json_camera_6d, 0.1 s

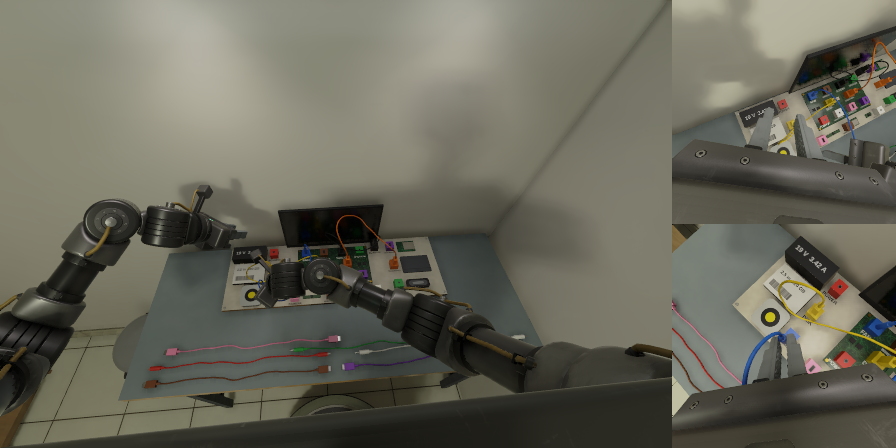R -192 176 769, -43 26 86, 50 -73 47, 10. L -264 19 729, 32 7 95, 86 40 -32, 30. Base. Head -5 52. Camera 826, 0 -62 -79
{"right": {"position": [-0.192, 0.176, 0.769], "rotation": [-0.755, -0.629, -0.184, 0.495, -0.732, 0.469], "gripper": 0.010}, "left": {"position": [-0.264, 0.019, 0.729], "rotation": [0.398, -0.915, -0.066, 0.861, 0.398, -0.316], "gripper": 0.030}, "base": [0.000, 0.000, 0.000], "head": [-0.086, 0.906]}

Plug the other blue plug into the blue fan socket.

{"right": {"position": [-0.193, 0.183, 0.794], "rotation": [-0.637, -0.753, -0.167, 0.621, -0.629, 0.466], "gripper": 0.000}, "left": {"position": [-0.263, 0.019, 0.729], "rotation": [0.398, -0.915, -0.066, 0.861, 0.398, -0.316], "gripper": 0.030}, "base": [0.000, 0.000, 0.000], "head": [-0.086, 0.906]}
